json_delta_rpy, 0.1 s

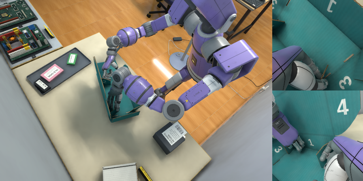R 491 -101 45, -24 73 -64, 95 31 0, 29, tips 16 16 107, 16 77 107, 6 44 75, -10 40 66. L 549 99 56, 31 72 -62, -5 66 75, 27, tips 25 -40 124, 19 -61 126, 9 -104 127, -12 -107 122. Base. Camera 667 467 960, -26 -42 -87, -93 35 10

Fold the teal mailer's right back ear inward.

{"right": {"position": {"x": -14.9, "y": -9.2, "z": 9.7}, "rotation": {"roll": -0.4, "pitch": -0.4, "yaw": 0.3}}, "left": {"grip": 0.13}}
